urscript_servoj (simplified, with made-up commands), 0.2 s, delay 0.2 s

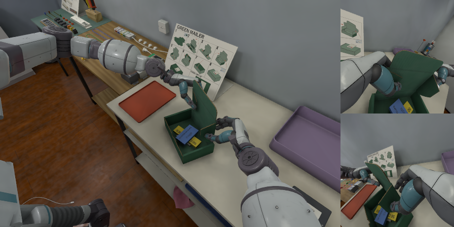R joints 83 59 -88 105 119 -16 12, 661 -89 149, -22 79 -58, 96 28 1, 44, tips 21 21 153, 30 87 154, 6 84 155. L joints 81 53 -83 102 103 -18 29, 695 52 155, -20 -79 -58, -97 24 0, 5, tips 20 -41 152, 29 -66 153, 4 -67 154. Torso joints 488. Base. Camera 295 -381 778, 33 57 -75, 81 -58 -7
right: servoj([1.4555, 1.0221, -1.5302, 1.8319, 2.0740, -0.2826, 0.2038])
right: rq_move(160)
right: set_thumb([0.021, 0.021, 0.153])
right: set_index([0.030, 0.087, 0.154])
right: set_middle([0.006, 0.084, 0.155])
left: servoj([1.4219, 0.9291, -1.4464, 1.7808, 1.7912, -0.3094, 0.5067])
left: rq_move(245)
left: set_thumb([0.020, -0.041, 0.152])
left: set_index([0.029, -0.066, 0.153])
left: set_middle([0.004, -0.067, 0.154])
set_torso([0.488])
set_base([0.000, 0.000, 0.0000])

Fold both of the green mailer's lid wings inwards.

right: servoj([1.4459, 1.0181, -1.5181, 1.8238, 2.0798, -0.2831, 0.1971])
right: rq_move(193)
right: set_thumb([0.022, 0.027, 0.153])
right: set_index([0.030, 0.078, 0.154])
right: set_middle([0.006, 0.074, 0.154])
left: servoj([1.4840, 0.9275, -1.5410, 1.8029, 1.6616, -0.2364, 0.6791])
left: rq_move(255)
left: set_thumb([0.024, -0.068, 0.142])
left: set_index([0.029, -0.048, 0.144])
left: set_middle([0.006, -0.053, 0.146])
